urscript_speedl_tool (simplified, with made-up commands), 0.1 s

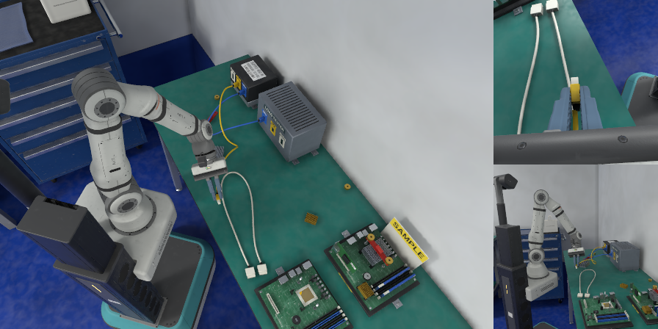R -78 1054 563, 25 72 -64, -97 15 -21, 10. Base. Camera 1142, 2 84 55, 100 -2 0

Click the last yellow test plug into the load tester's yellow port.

speedl(in_tool([-0.019, -0.240, -0.121, 1.19, -0.18, -0.36]), a=5)
rq_move(255)
set_base([0.000, 0.000, 0.00])
